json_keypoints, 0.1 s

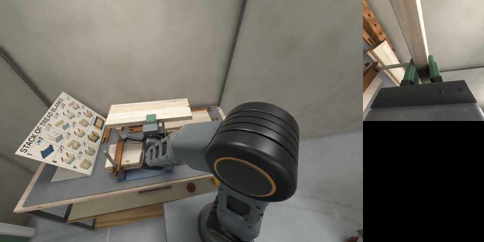R 444 192 315, 100 -4 -2, 2 -1 100, 24. Base. Head -12 46. Camera 20 150 727, 68 -14 -72, -20 -98 0
{"arm": {"points": [324.2, 197.1, 316.9, 443.7, 192.5, 293.0, 444.4, 192.0, 336.9]}, "base": [0.0, 0.0, 0.000], "head": [-0.203, 0.798]}

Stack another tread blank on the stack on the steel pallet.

{"arm": {"points": [291.1, 238.2, 303.5, 411.1, 234.8, 293.4, 411.1, 234.6, 313.7]}, "head": [-0.204, 0.797]}
